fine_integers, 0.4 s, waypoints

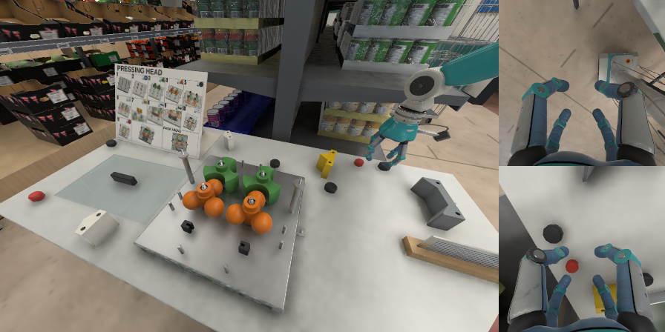R 350 -585 894, -1 2 -100, 29 96 1, 54, tips 0 -34 123, 33 0 123, 0 34 123, -34 0 123. L 271 421 1014, 1 0 -100, 67 -74 1, 54, tips 0 34 123, 33 0 123, 0 -34 123, -33 0 123. Base. Head -25 42. Camera 152 -35 1223, 67 -31 -67, -42 -91 0
35035,-58495,89365,-4645,-30972,-242,5425,0,-3385,12301,3329,0,12343,0,3380,12317,-3363,0,12319,27141,42099,101397,29235,11309,143,5392,0,3377,12290,3334,0,12303,0,-3355,12308,-3325,0,12298,0,0,0,-4356,7315

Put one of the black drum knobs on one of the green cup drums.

34675,-64546,86428,-6255,-30745,-137,5461,0,-3419,12298,3339,0,12337,0,3392,12311,-3321,0,12312,27159,42098,101397,29238,11307,145,5398,0,3309,12299,3331,0,12296,0,-3309,12317,-3307,0,12320,1,-1,1,-4341,7319
